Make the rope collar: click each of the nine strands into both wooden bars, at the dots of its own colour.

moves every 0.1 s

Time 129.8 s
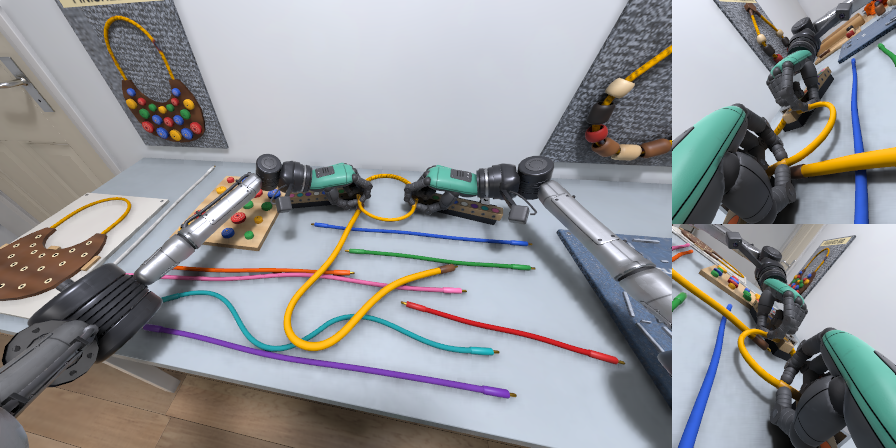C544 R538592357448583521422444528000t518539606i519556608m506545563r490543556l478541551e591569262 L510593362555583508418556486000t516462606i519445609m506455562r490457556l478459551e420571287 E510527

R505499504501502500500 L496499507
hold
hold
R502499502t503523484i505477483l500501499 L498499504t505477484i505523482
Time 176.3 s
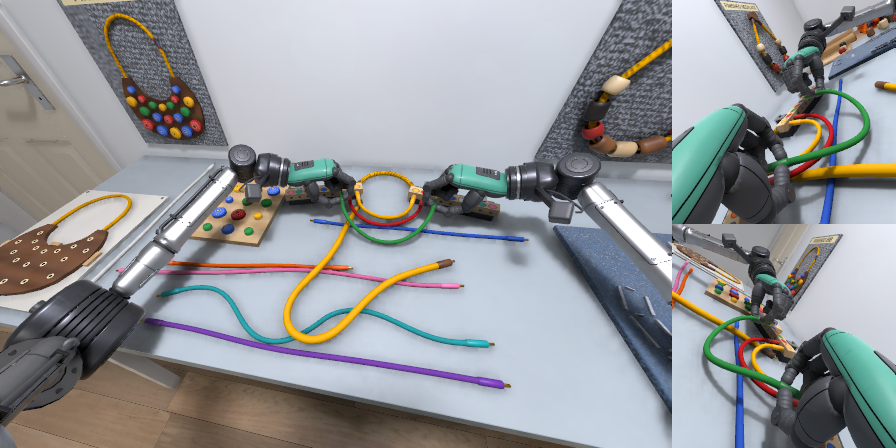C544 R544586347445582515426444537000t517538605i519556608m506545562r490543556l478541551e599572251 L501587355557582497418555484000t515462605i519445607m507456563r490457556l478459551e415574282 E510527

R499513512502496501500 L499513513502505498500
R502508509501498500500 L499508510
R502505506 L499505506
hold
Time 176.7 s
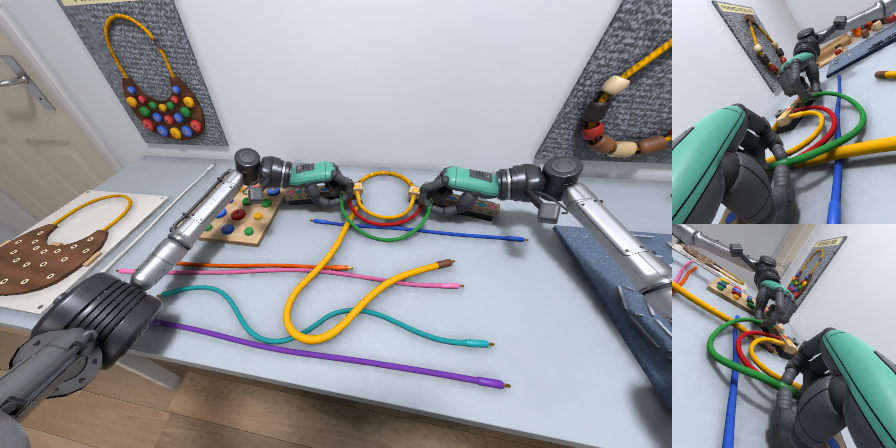C544 R544589350445582514425443534000t517538605i519556608m506545562r490543556l478541551e594572256 L500590359557582496419557487000t515462605i519445607m507456563r490457556l478459551e420574285 E510527

hold
hold
hold
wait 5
L500500500500501500500
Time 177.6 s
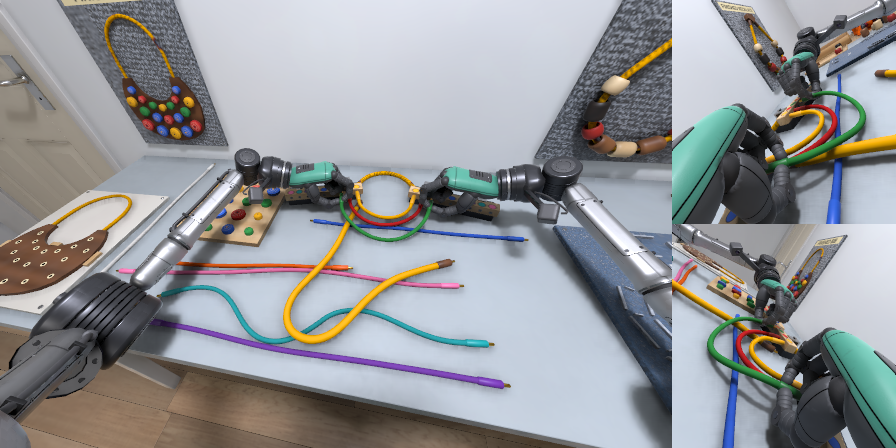C544 R544589350445582514425444534000t517538605i519556608m506545562r490543556l478541551e594572256 L500590359557582496418556487000t515462605i519445607m507456563r490457556l478459551e420574285 E510527

hold
hold
hold
hold
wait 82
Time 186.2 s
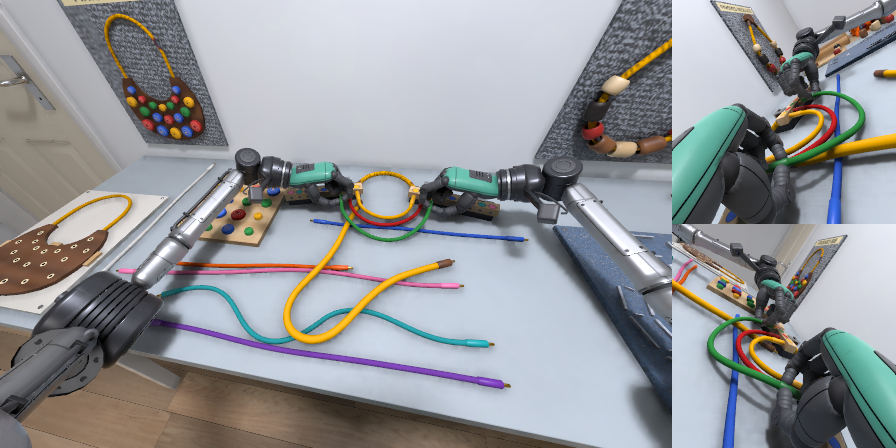C544 R544589350445582514425444534000t517538605i519556608m506545562r490543556l478541551e594572256 L500591359557582496418556488000t515462605i519445607m507456563r490457556l478459551e421573285 E510527

hold
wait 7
R500501500500502500500 L500501501498496500500
R501503501500503500500 L500503502495493500500
R501504501499504500500 L500504502494491500500e491502495
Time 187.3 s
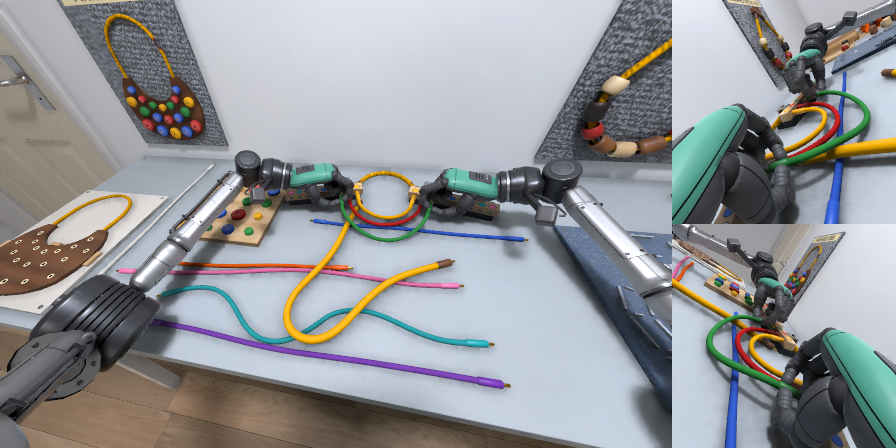C544 R544590351445582516426444536000t517538605i519556608m506545562r490543556l478541551e595572256 L500591359557582496419556480000t515462605i519445607m507456563r490457556l478459551e420574284 E510527

R501503502499503500500 L500504502494491500500
R501503502500502500500 L500503502
R502502503 L500502503
R502501504 L500501504
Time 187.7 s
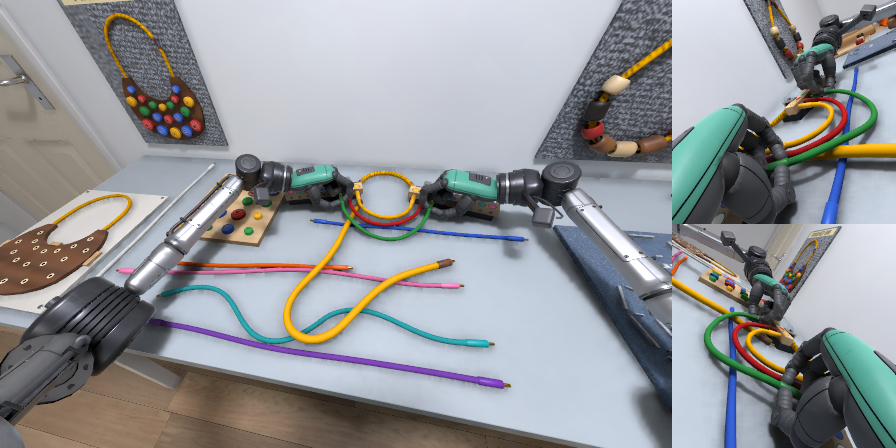C544 R545591352446582517427444538000t517538605i519556608m506545562r490543556l478541551e595573255 L500593360558582496421555473000t515462605i519445607m507456563r490457556l478459551e418574283 E510527

R502499504 L500500504
R502499505 L499500505
R502499505 L499499506
hold
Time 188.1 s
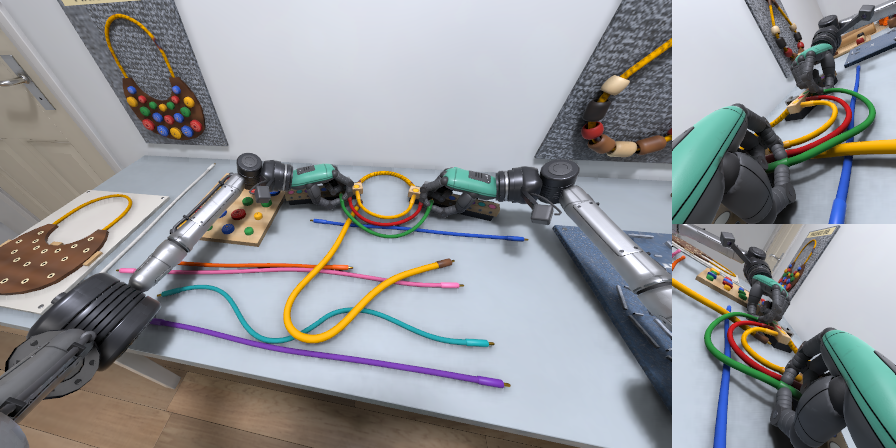C544 R545591354446582517427444538000t517538605i519556608m506545562r490543556l478541551e593572257 L500593362558582496421555473000t516462605i519445607m507456563r490457556l478459551e420574285 E510527

R502500502
hold
hold
hold
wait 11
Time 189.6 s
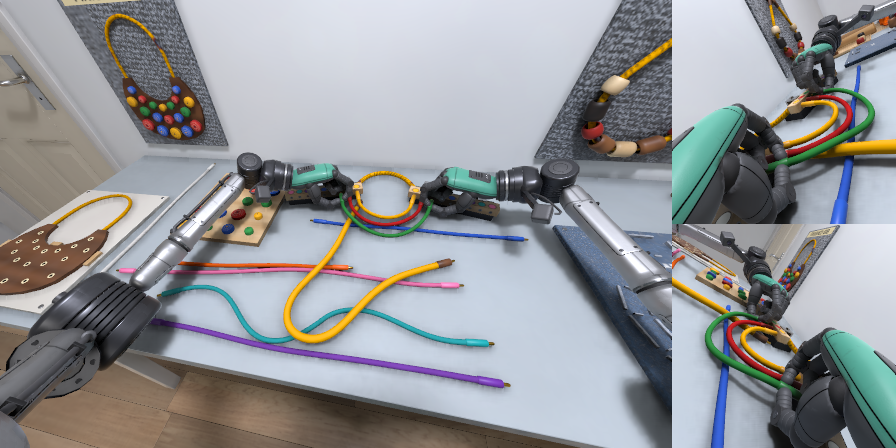C544 R546591354446582517427444538000t517538605i519556608m506545562r490543556l478541551e593572258 L500593362558582496421555473000t516462605i519445607m507456563r490457556l478459551e420574285 E510527

hold
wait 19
R502500502500499500500 L498500504501501500500
R504500503501498500500 L497500505
R505500504502499499500 L496500507502501500500
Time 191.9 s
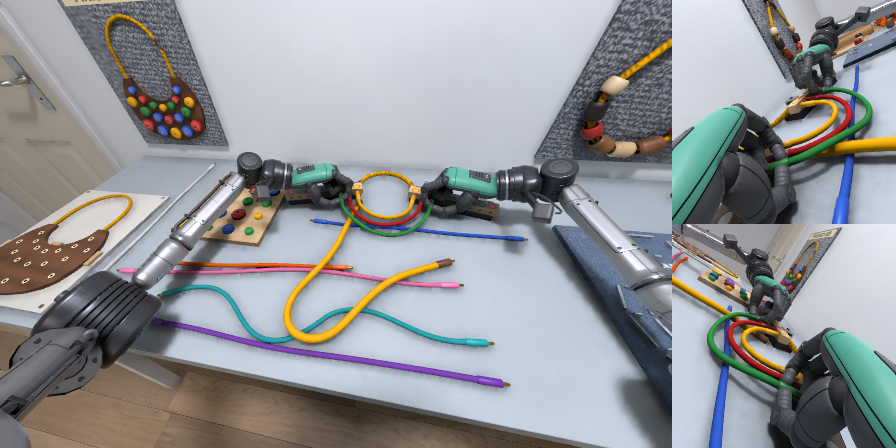C544 R546591354445582516426443536000t518538605i519556608m506545562r490543556l478541551e593571259 L500593363558582496420555475000t516462605i519445607m507456563r490457556l478459551e421573285 E510527

R505500505503501498500 L496500508503499501500
R505500506504503498500 L497500507504497502500
R505500505505505498500 L498500506505495502500
R504500505505505498500 L497500507505496502500
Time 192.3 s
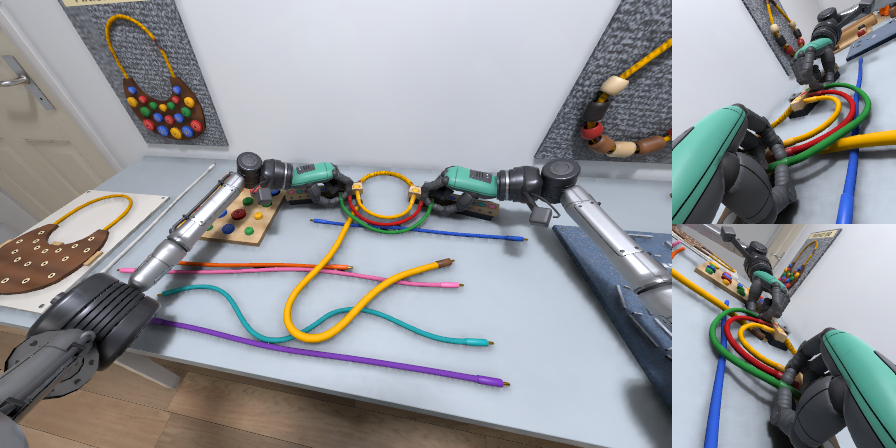C544 R547591356448583523425444535000t518538606i519556608m506545562r490543556l478541551e593572258 L500593364556583503420555475000t516462605i519445608m507456563r490457556l478459551e420574285 E510527

R504500505504504498500t504524483i506476481 L497500507504497501500
R505499505
L496500507501498500500
hold
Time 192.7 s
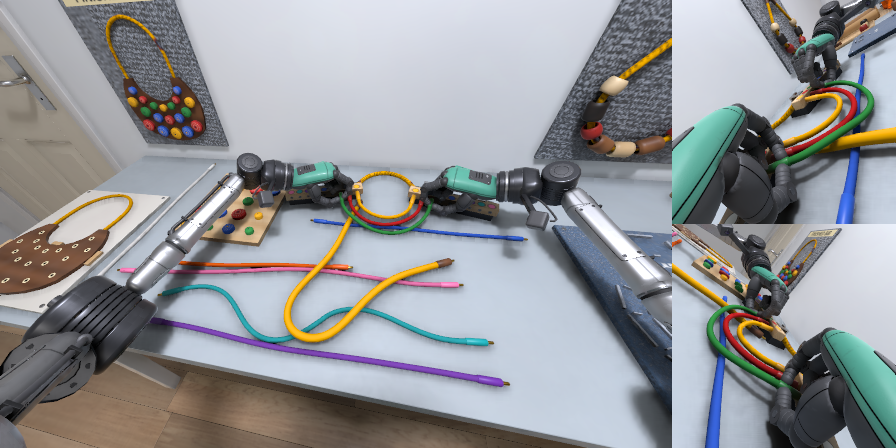C544 R547591356450583526425444535000t518538606i519556609m506545562r490543556l478541551e594573256 L500593365555583506420555476000t517462605i519445608m507456563r490457556l478459551e419574284 E510527

hold
R503500502t503523484i505477482 L498500503t504478486i505521484m500499499l500499500
R501500500500500500500t502519488i504481486r500500499l500501499 L500500500500500500500t503482489i503518488
R500500499t501515491i503484490m500501499 L500500499t503486492i503514491m500499498r500500499l500499499
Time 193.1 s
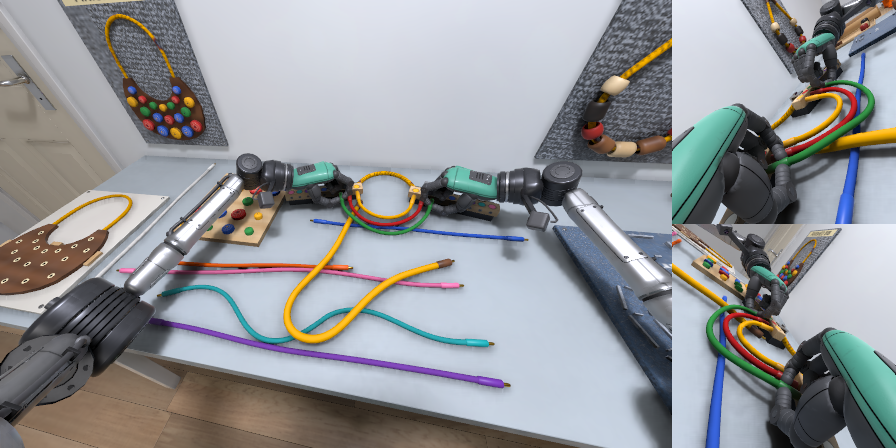C544 R547591355450583526425444535000t518538606i519556609m506545562r490543556l478542550e595573255 L500593364555583507420555476000t516462605i519445608m506455562r490456556l478458551e418574283 E510527

R500500498t501513493i502486492 L500500499t502488494i502512493m500500499
Rt501509495i502491494m500500502r500499502l500499501 L500500499t502492496i501508495m500501502r500501501l500501501
R500500499t500501499i500500497m500498507r500499504l500499504 Lt502500499i500500498m500501506r500502507l501501503
Rt500495500i498506499m500498511r500498507l501497508 Lt502505502i499494500m500501508l501503506
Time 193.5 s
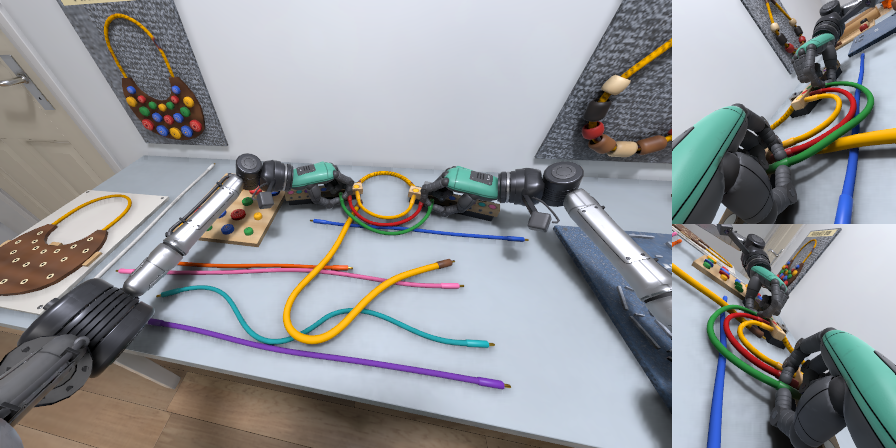C544 R547591355450583526425444535000t517537606i520557608m506544566r490542558l478541553e595573255 L500593363555583507420555476000t516463605i519443607m507456565r490458559l478459552e418575283 E510527

Rt500494500i497506499l501498505 Lt501506502i499493500r500502508l501501506
Rt500493501i498506500m500500506 Lt501506502l500501504
Rt500497500i499502500r500500502l500500502 Lt500503500m500500502r500501503
Rr500500502 Lt500500499i500500501m500500502r500500502l500500502
Rt500501500 Li500501500m500500502
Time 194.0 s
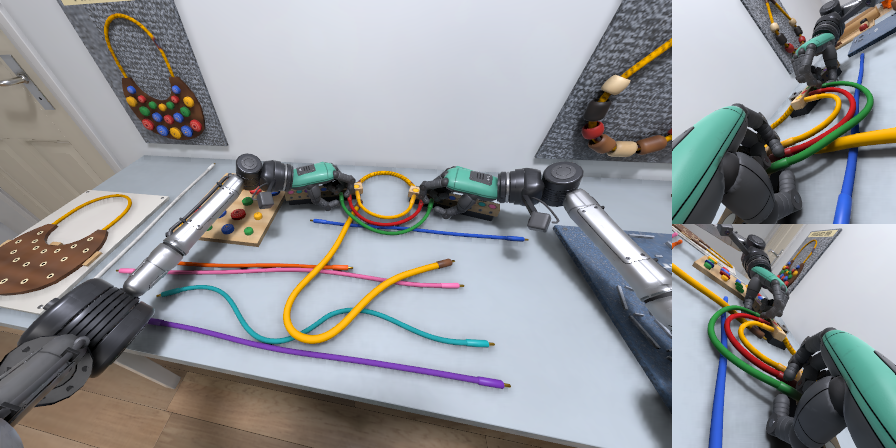C544 R546591355450583526425444535007t517531606i518563608m507543574r490541563l478539558e595573254 L500593363555583507420555476008t518469607i518437608m507456571r490460565l478460557e418575283 E510527

R501497499r500500502l501500501 L498497499m500500502
R502494497l501500501e506496498 L497494498m500500502
R503488492 L494488494l501501501
R503483487r500499501 L492483488500499500500m500500502
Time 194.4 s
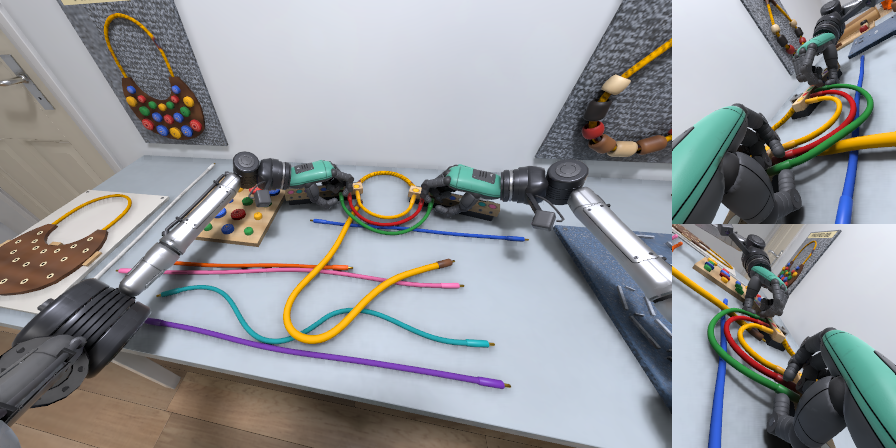C544 R547589353450583526425444535006t517532606i518563608m507543574r490541565l479539559e597572253 L499591362555583507420555476006t518468606i518438608m507456573r490460566l478460559e416574282 E510527

R501481482499500499500 L488481482499497502500
R498481481498500497500 L485482479497494503500
R495486484497500495500 L481487479495489505500
R493492488496500494500 L478492480493486507500e462483481
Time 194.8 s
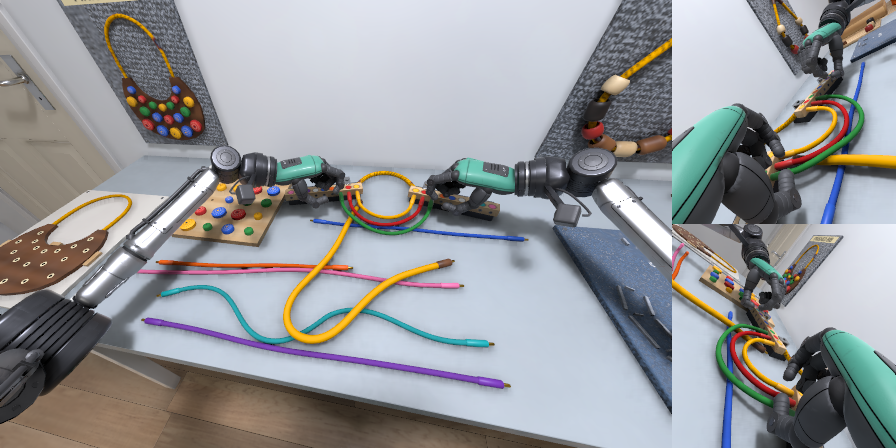C544 R547583347453585524423447537006t517532606i518563608m507543574r490540566l479539559e602571249 L493584355551586508420551467006t518468606i518438608m507456574r490460566l479461559e405572277 E510527

R493496492496500493500 L476495482492484508500
R493496493496501492500t500496500i500503500 L475496484492483508500t500503500i500497500
R493497493496501492500t499493500i499506500 L475497484492482508500t499508501i499492500
R493497493495501492500 L475497484492482508500t499513501i499487500
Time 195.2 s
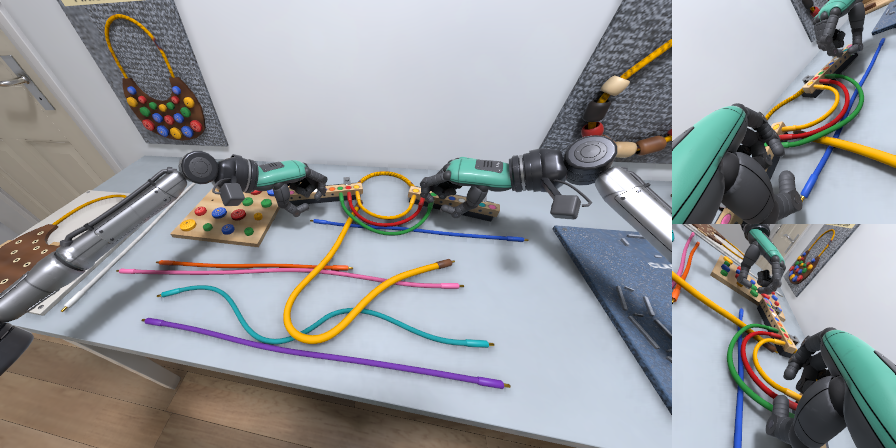C544 R544582343463591520419458540011t517529606i518565608m506543574r490540566l479539559e604568249 L482583348539592510426537444011t517471606i518435608m507456574r490460566l479461559e391563269 E510527

R493496493495500492500 L475496484492483508500t498516504i498484504
R493496493496500492500t500499500 L475495484492483509500t497516511i498483513
R493496493496500492500 L475495484492482509500t498514514i499487514
R494496494496501492500 L476494484492482508500t498509510i499493508
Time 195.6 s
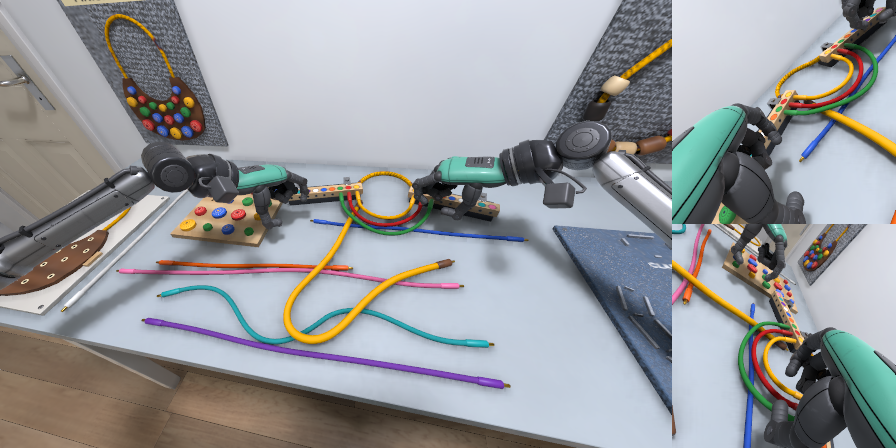C544 R542581340473595514415470543016t517525606i517569608m506543574r490540566l479539559e605564251 L472581342526596508439522424041t515491617i515414620m507456574r490460566l479461559e383555263 E510527

R493496494495501492500 L476494485492482508500t500504504
R493495493496501492500 L476494485492483508500t499500501
R493496493496500492500 L476495485492483509500t501500500
R493496493496500492500 L476495484491483509500
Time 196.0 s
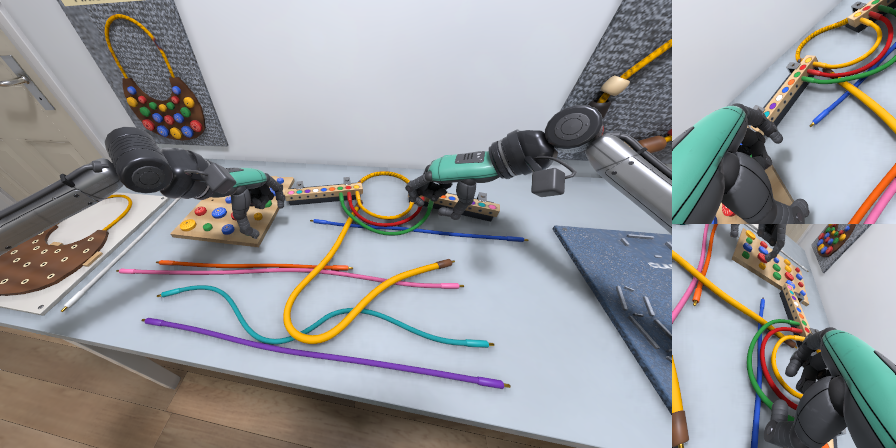C544 R540579338484598509413482545016t517525606i517569608m506543574r490540566l479539559e604561254 L461579335513599502457507410045t514494621i515412622m507456574r490460566l479461559e379549259 E510527

R493498493495501492500 L476497484492482509500t500501500
R493500494496501492500 L476500485492483508500
R493505494496501493500 L477504486493485507500
R494507494497500494500 L479507487494487506500
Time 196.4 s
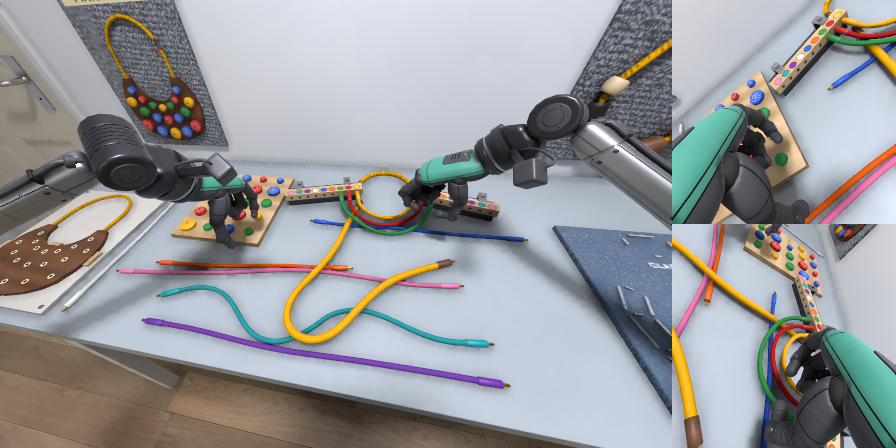C544 R537580335495600503412494547016t517525606i517569608m506543574r490540566l479539559e603558257 L451579329503600493480494402046t514495621i515412622m507456574r490460566l479461559e378545257 E510527

R496508495498500495500e500496503 L484508490495490505500
R497506497498500497500 L490507493496494504500
R499504499 L495504497
hold
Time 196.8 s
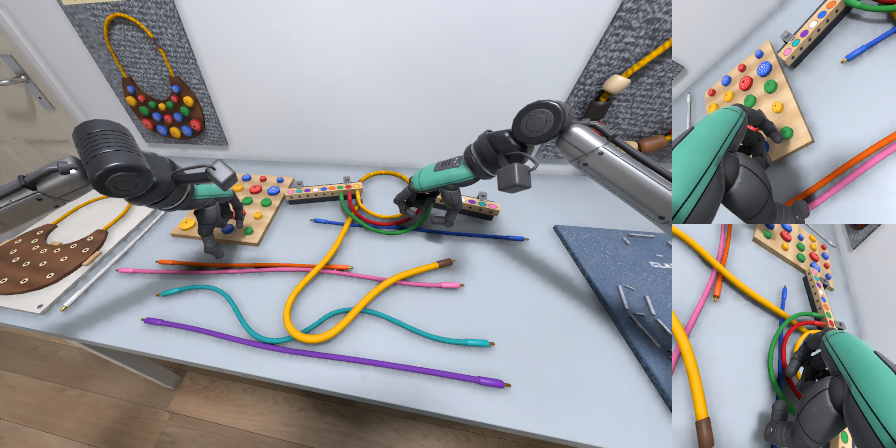C544 R536582333500600500412500547016t517525606i517569608m506543574r490540566l479539559e603557258 L446581326499599488490488401046t514495621i515412622m507456574r490460566l479461559e377543256 E510527

L500499499500500500500
L501499499
hold
B499503500
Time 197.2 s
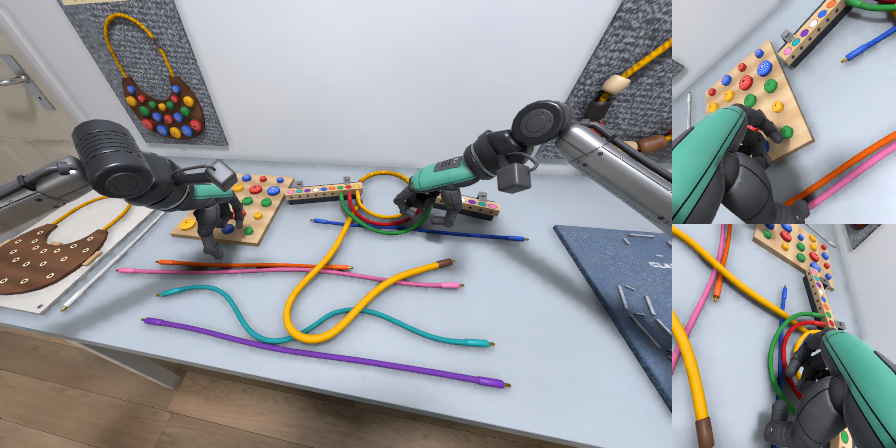C544 R536582333500600500412500547016t517525606i517569608m506543574r490540566l479539559e603557258 L446581326499599488490488401046t514495621i515412622m507456574r490460566l479461559e377543256 E510527

B495510500
B490522500
B485533500
B482542500
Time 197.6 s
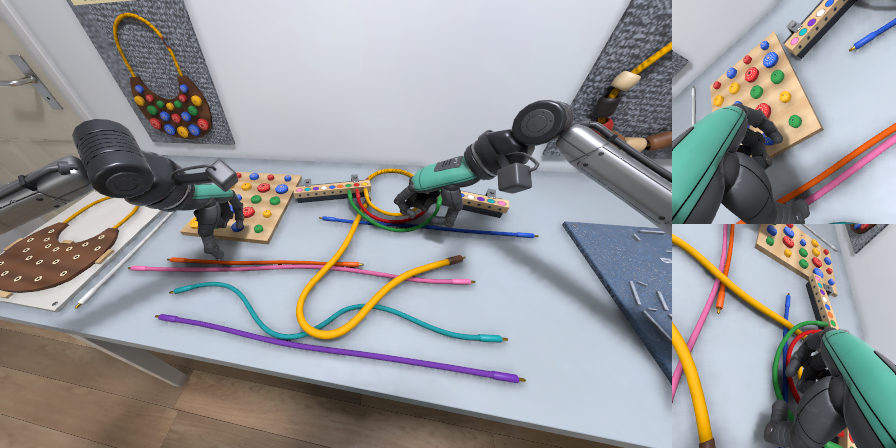C544 R536582333499600500412500547016t517525606i517569608m506543574r490540566l479539559e602557257 L446581326498599488490488401046t514495621i515412622m507456574r490460566l479461559e376544256 E510527

B480546500
B479547500
B480544500
B482539500
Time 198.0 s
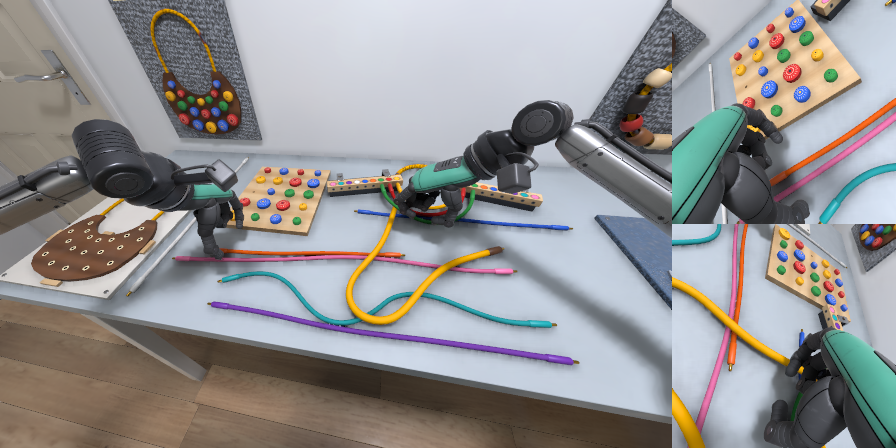C544 R536582333500600500412500547016t517525606i517569608m506543574r490540566l479539559e603557258 L446582326499599488490488401046t514495621i515412622m507456574r490460566l479461559e377543256 E510527

B487530500
B492519501
hold
hold
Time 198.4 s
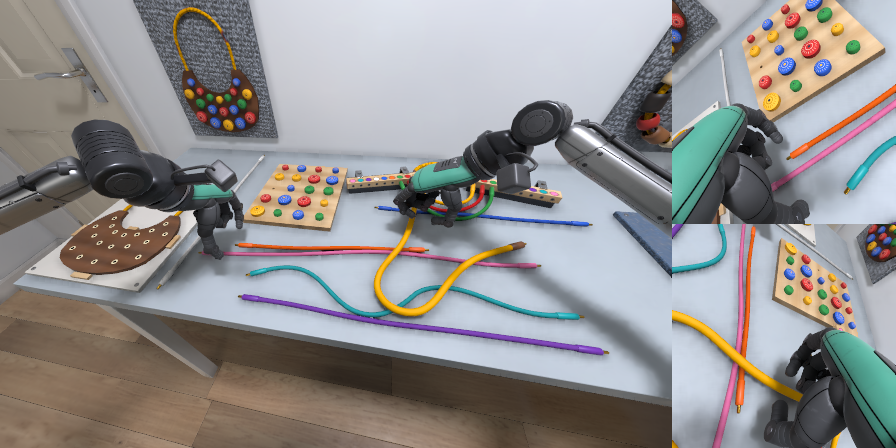C544 R536582333500600500412500547016t517525606i517569608m506543574r490540566l479539559e603557258 L447582326499599488490488401046t514495621i515412622m507456574r490460566l479461559e378543256 E510527

hold
hold
hold
hold
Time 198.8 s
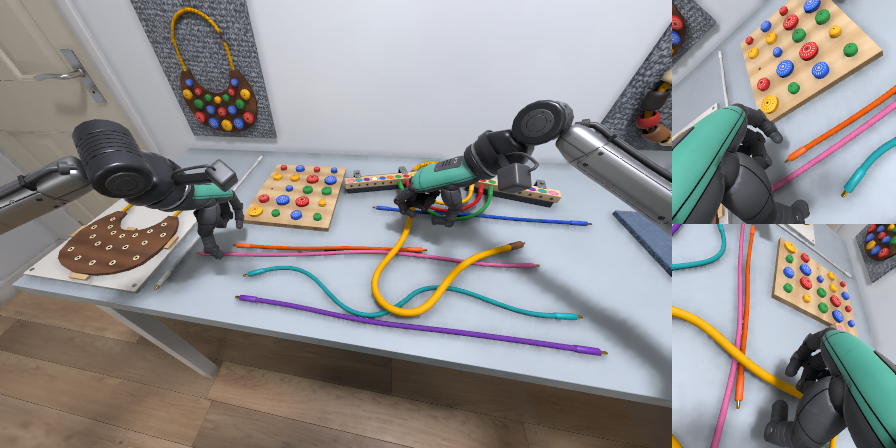C544 R536582333500600500412500547016t517525606i517569608m506543574r490540566l479539559e603557258 L446581326499599488490488401046t514495621i515412622m507456574r490460566l479461559e377544256 E510527

hold
hold
L497502499499500500500
L491506497498500500500
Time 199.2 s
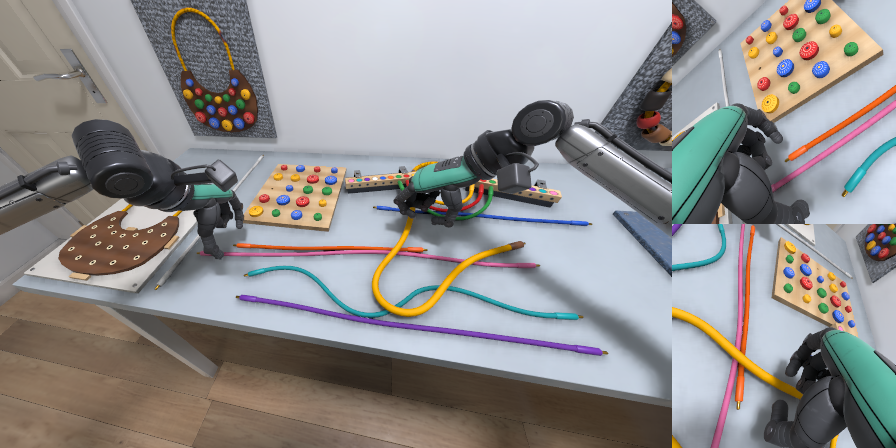C544 R536582333500600500412500547016t517525606i517569608m506543574r490540566l479539559e602557258 L446582326499599488490488401046t514495621i515412622m507456574r490460566l479461559e377543255 E510527

L484512495496500500500
L480516493495500501500
L482518494496500501500
L486517495497500500500
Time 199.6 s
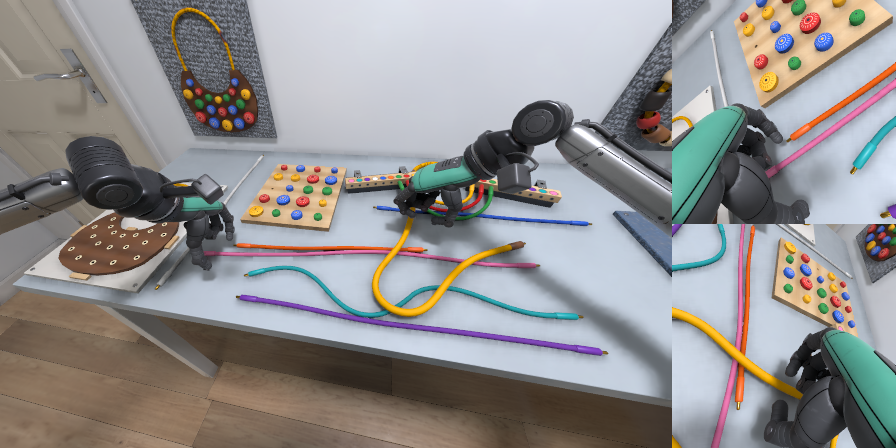C544 R536582333500600500412500547016t517525606i517569608m506543574r490540566l479539559e603557258 L439588323498598482490482402046t514495621i515412622m507456574r490460566l479461559e374538250 E510527

L492514496498500500500
L496510496
L499506493
L499502489
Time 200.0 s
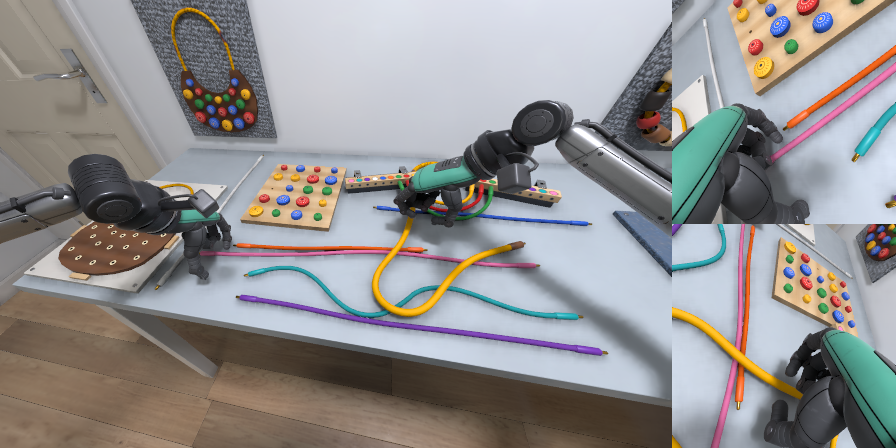C544 R536582333500600500412500547016t517525606i517569608m506543574r490540566l479539559e603557258 L437592322498598481490481402047t514495621i515411622m507456574r490460566l479461559e373535247 E510527

L499502484i501501501
L498502483
L499503482
L499503483i501504501
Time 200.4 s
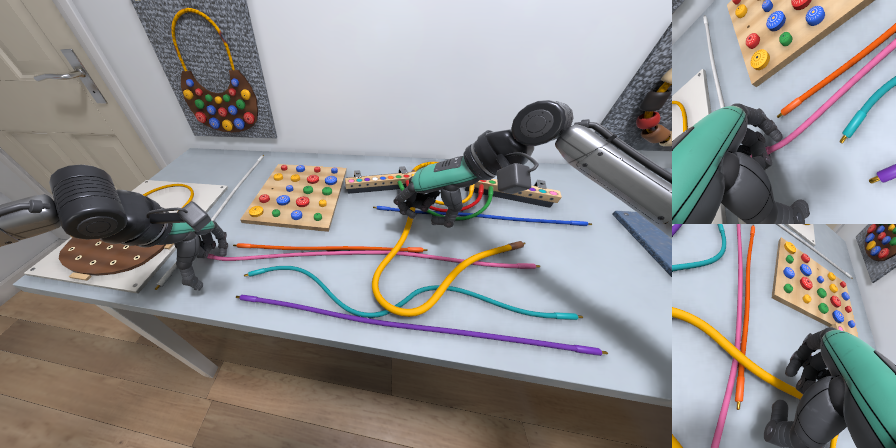C544 R536582333500600500412500547016t517525606i517569608m506543574r490540566l479539559e603557258 L436592316498598482490482402047t514495621i515409622m507456574r490460566l479461559e372529243 E510527

L499502486t501500500
L499500491t500498498i500507497
L500496497t501493492i500511488
L502491503500500500500t502487485i501512485
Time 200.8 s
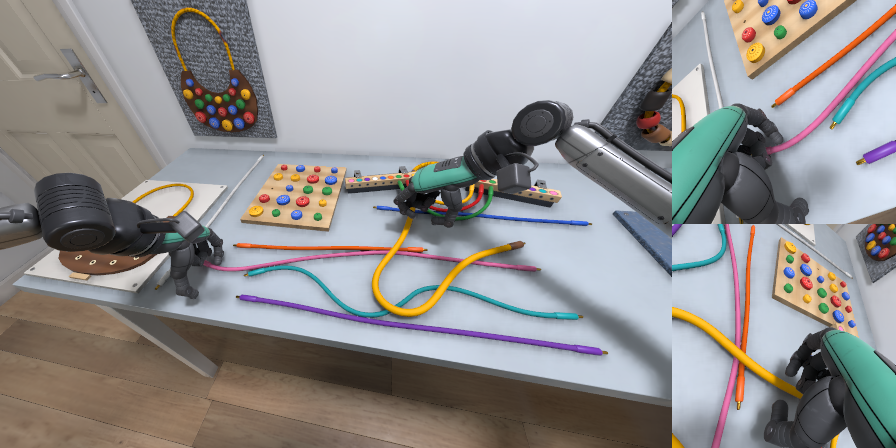C544 R536582333500600500412500547016t517525606i517569608m506543574r490540566l479539559e603557258 L436591312498598481490481402040t514492619i515417618m507456574r490460566l479461559e372525240 E510527

L506490509503500500500t502489487i501510489
L510494513505500500500t501490492i501509496
L512498516505500499500i501505500
L512500518506500499500i500505500
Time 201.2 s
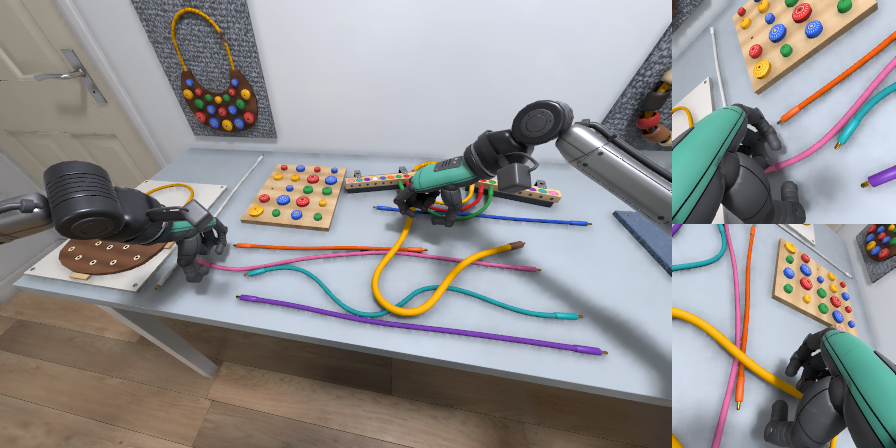C544 R536582333500600500412500547016t517525606i517569608m506543574r490540566l479539559e603557258 L440589317499599486490486401021t516479606i517429608m507456574r490460566l479461559e372530244 E510527

L512501518507500499500i500503500
L513501517507500499500i500502500
L513501516507500499500t500498500
L512501516506500500500t500499500i500502499r500500499
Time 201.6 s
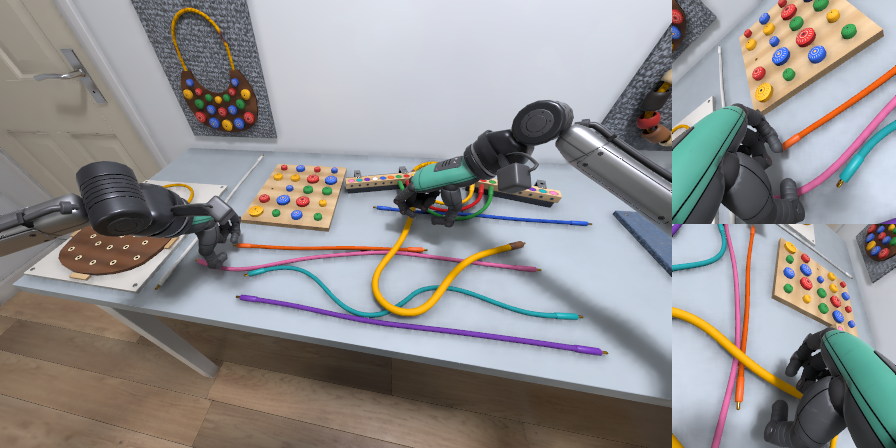C544 R536582333500600500412500547016t517525606i517569608m506543574r490540566l479539559e603557258 L445589325500600495490495401018t516477606i517431608m507456574r490460566l479461559e374539250 E510527

L509501512505500500500t501495499i501506498m500500497r500500497l500500498
L506500508t501500500i500501500m499500500r500500499l500500501
L503500504t501500501i500498501r500500501l500500501
L501499501501500500500t500501501m500500502l500500501
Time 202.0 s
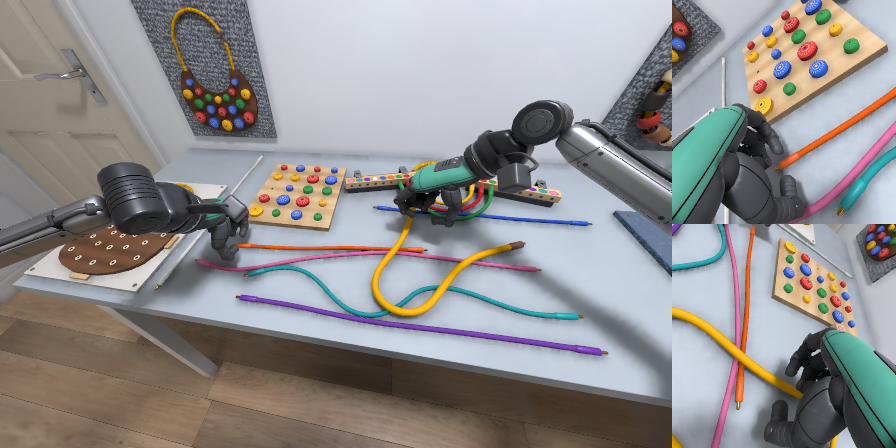C544 R536582333500600500412500547016t517525606i517569608m506543574r490540566l479539559e603557258 L448590329500600499490499401015t517475606i517433607m506456574r490460565l479461560e376544253 E510527

hold
hold
L500500500
R498502501t500501500i500498500 L500501501t500495500i500505500
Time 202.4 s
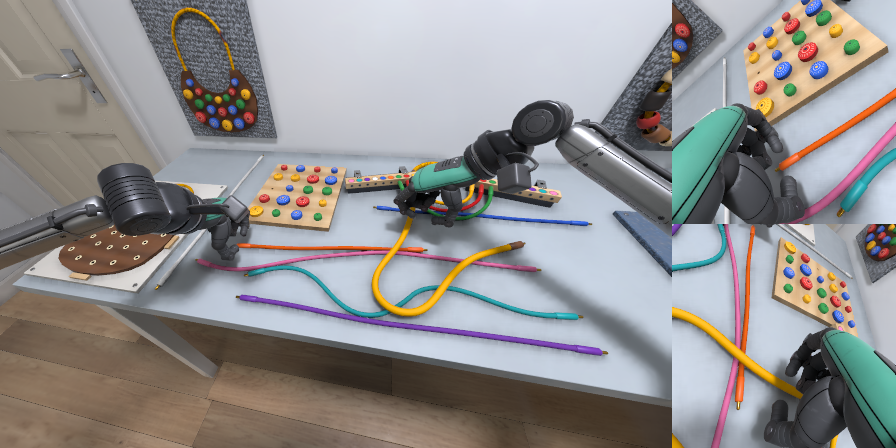C544 R536582333500600500412500547016t517525606i517569608m506543574r490540566l479539559e603557258 L448589329500600500490500401016t517475607i517432608m506456575r490460566l479461560e376543253 E510527

R495506502t501506498i501494498m500500498r500500498l500500499 L500503503t500496499i500504499m500500499r500500499
R490512505t500502499i500498499m499500500r499500500l500499500 L501506506t500498500i500502500r500500499
R486517508t501507498i501494498m500500498r500501498l500500499 L501508509t500500499i500502499
R484520508t500498501i500502501m500500501r500500501l500500501 L501510509t500495498i501507497m500500498r500500498l500500498
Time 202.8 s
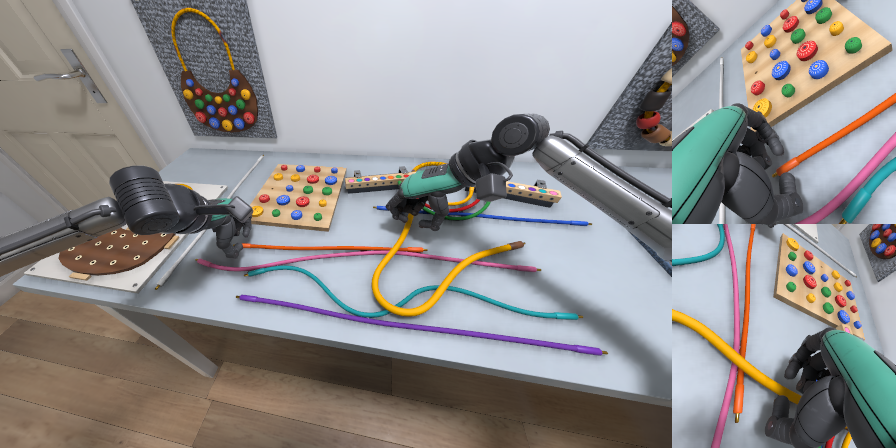C544 R532587336500600499412500547008t517531605i518564606m506543573r490540565l479539559e600559259 L448592331500600500490500401011t517471606i518436607m506456574r490460565l479461559e377546254 E510527

R488520507 L501512507t500498500i500501500m500500501r500500501l501500500
R493518503 L501513504t501497499i501504499m499500500r500500499l500500499
R497516501 L501513502t500501501i499497502m500500502r500500501l500500501
R499513500 L500512500
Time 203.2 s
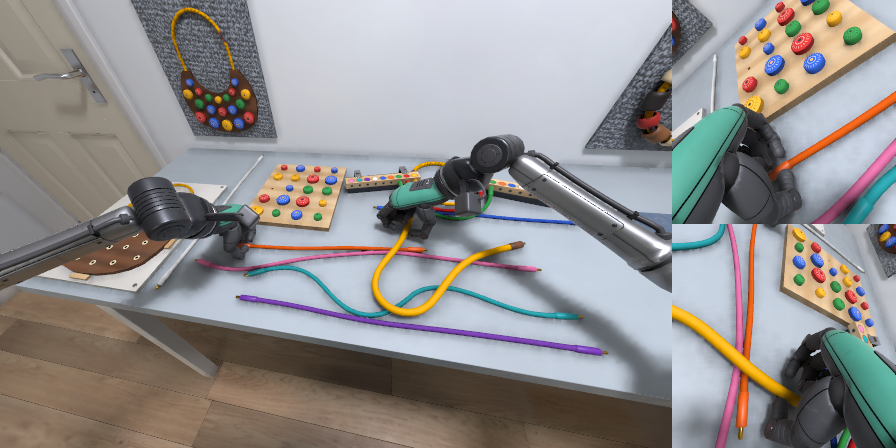C544 R529595337500600500412500547013t517527606i518567607m506543574r490540566l479539560e597562260 L448598333500600500490500401006t518468605i518438607m506456574r490460565l479461559e378549256 E510527

R500510500 L500509500r500500501
R500505500 L500506499
R500503500 Lt500501501
L499506500
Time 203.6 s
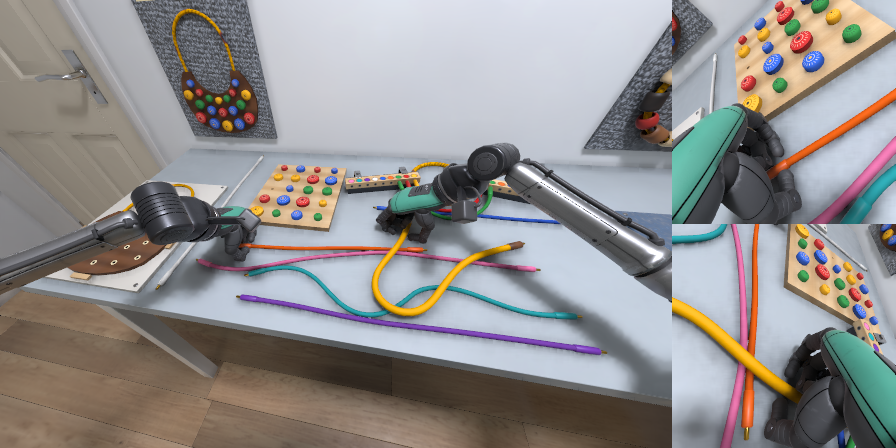C544 R529597337500600500412500547013t517527606i518567607m506543574r490540566l479539560e597563260 L448598333500600501490501401007t517469605i518438606m506456575r490460566l478461559e378549256 E510527

Rt500505500i500495500 Lt500496502i500503502
Lt500496501
Li500503501
Ri500495500 Lt500497501i500504501
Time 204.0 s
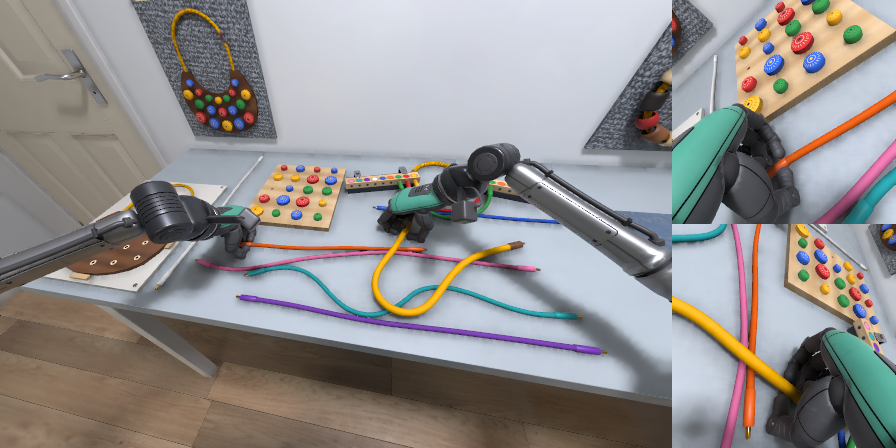C544 R529597337500600500412500547006t517531606i518562607m506543574r490540566l479539560e597563260 L448598334500600501490501401002t517465606i518440607m507456575r490460566l478461559e378549256 E510527

Li500504501
Rt500502500i500495500 Lt500498501
Rt500503500i500495500 L500507498i500502501
Rt500503500i500495500 Lt501498498i501503498m500500499r500500499l500500499
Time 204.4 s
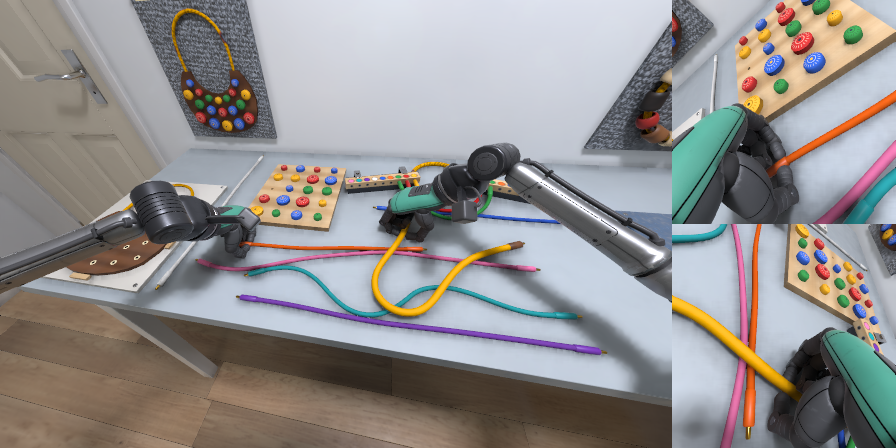C544 R529597337500600500412500547002t517533607i518557608m506543574r490540566l479539560e597563260 L448598334500600501490501401000t517464606i518442607m507456575r490460566l478461559e378549256 E510527

Rt500504500i500495500 Lt501493496i501508496m500500497r500500497l501500497
Rt501502499i501497499 Lt502489494i503512494
Rt501508495i502492495m500500498r500501498l500500498 Li502511495m500500497r500500497
Rt502514493i503487492m500500497r500500497l501500497 Li501511495m500500497r500500497l501499498
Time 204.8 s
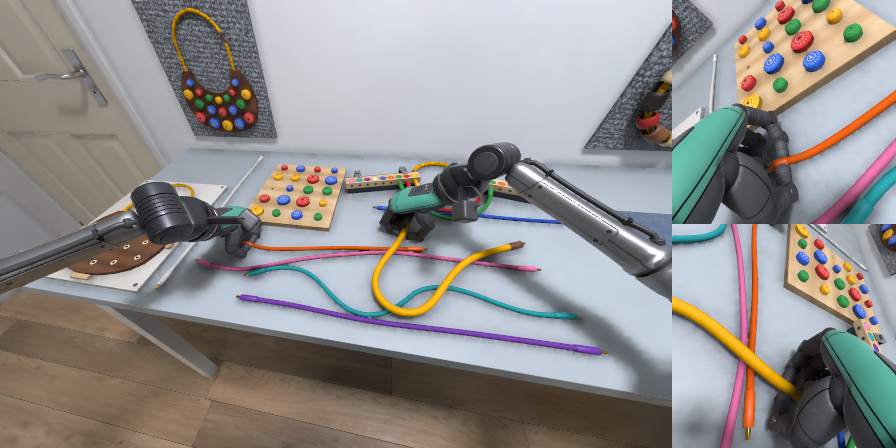C544 R529597337500600500412500547001t517534606i519556608m506543573r490540565l478539559e597563260 L448598333501600501490501401000t517462604i522444605m507456571r490460562l479461557e378549256 E510527

Rt502515492i503486491m500500497 Lm500500497l501499498
Rm500500497r500500497l501501497 Lt502489495m500500497r500500497l500500498
Rm500500497r500500497 Lm500500497r500500497l500500498
Rm500500497l500500498
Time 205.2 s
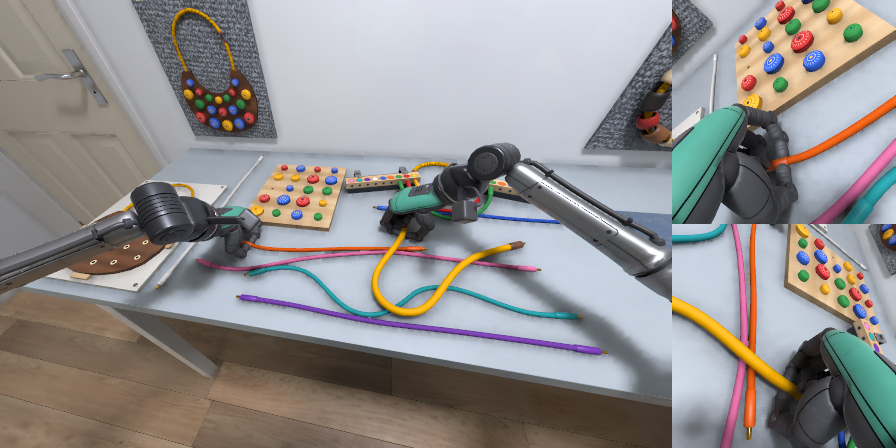C544 R529597337500600500412500547000t518535605i519556607m507544569r490540561l479540555e597563260 L448598334500600501490501401000t517462604i523444605m507456567r490460559l479460554e378549256 E510527

Rm500500497r500500497l500500498 Lm500500497r500499498l500499498
Rm500500497l500500498
Rm500500497r500501497l500501498 L500505499m500500497r499499498l500499498
R500499501m500500497l500501498 L500503499
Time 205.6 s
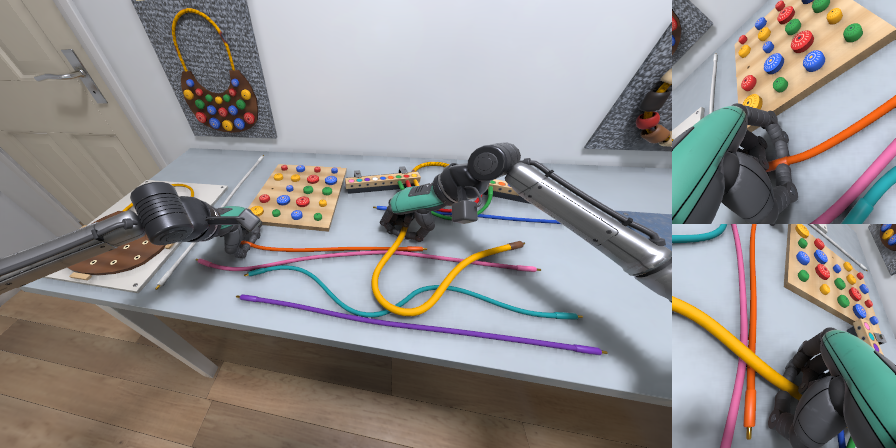C544 R529597337500600500412500547000t518535605i519556607m507544565r490541558l479540553e597563260 L448598334500600501490501401000t517462604i523444605m507456564r490459557l479459552e378549256 E510527

R500497501r500501498 L500500499
R500495501m500501498 L498496500i498511495m500499499r500498499l500499499
R500493500r499501499l500501499 L495491502500501500500
R500494499m500501499 L486487507502503500500
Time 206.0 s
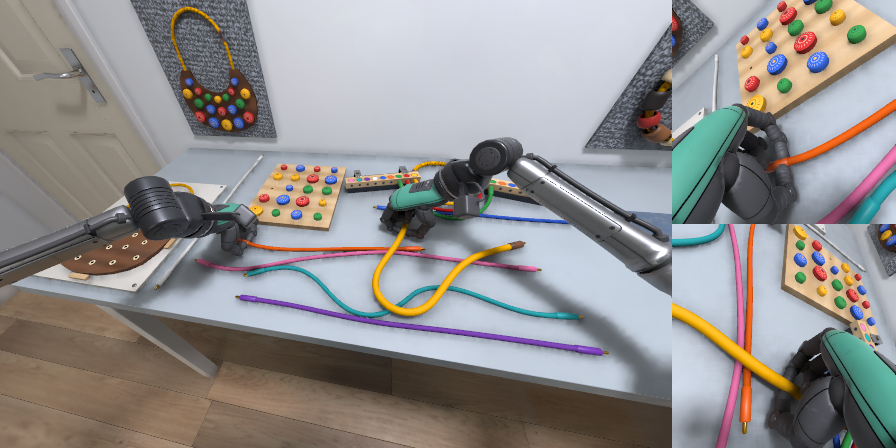C544 R529595337500600500412500547001t518535605i519556607m507545563r490542557l478541551e597562260 L447596334500600501489501401000t517462605i522444607m507455563r490457556l478458551e377548255 E510527

R500495499r499501499 L478486512503506499500t502488493i499512493
Rr500501499 L470489516504507499500
L467489519505508499500
L465490520505508499500
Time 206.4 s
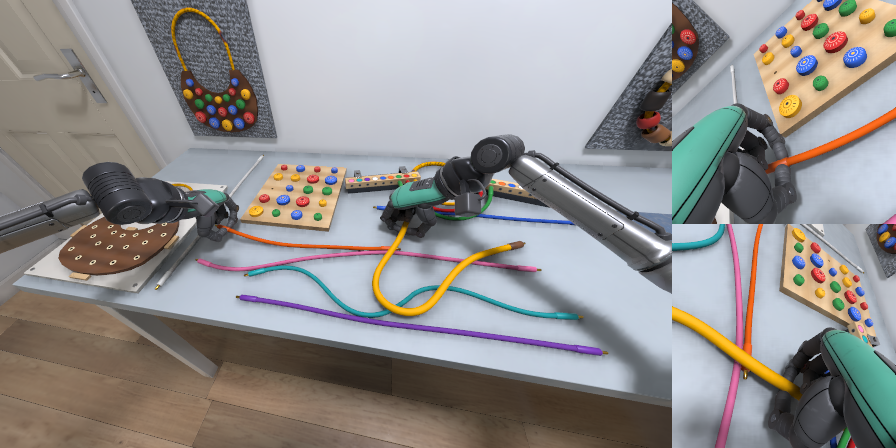C544 R529594337500600500412500547001t518535605i519556607m507545563r490542556l478542551e597562260 L435591341502600507479507402000t516462605i520444607m507455563r490457556l478458551e374539249 E510527

Rr500501500 L465490520505509498500
L466491519505508498500
L468491517505507499500
L476493513504505500500
